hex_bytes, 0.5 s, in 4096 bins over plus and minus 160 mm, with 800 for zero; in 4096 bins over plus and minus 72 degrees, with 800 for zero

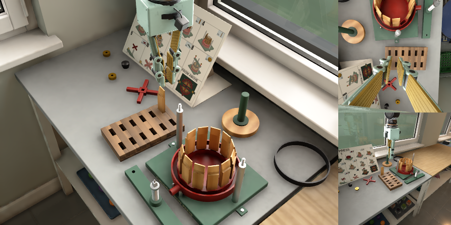R -15 675 819, 0 100 -2, -91 -1 -42, 17. Base. Camera 906, -1 71 71, 100 1 0

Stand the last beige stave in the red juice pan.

4D8749B517FC7FB74EE73800800800
